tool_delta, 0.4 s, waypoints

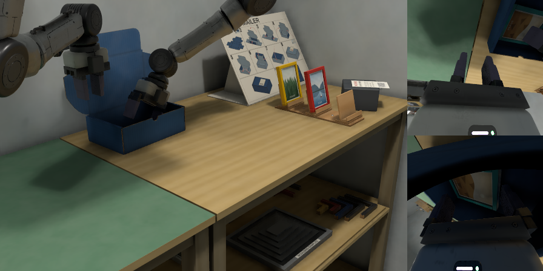R -186 440 1248, -36 84 -40, 56 54 62, 94. L -282 309 1079, 0 100 0, 67 -1 74, 32. Base. Camera 488, -1 37 93, 100 2 0

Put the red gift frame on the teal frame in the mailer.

R500502501495500500500 L500500500 B500500500
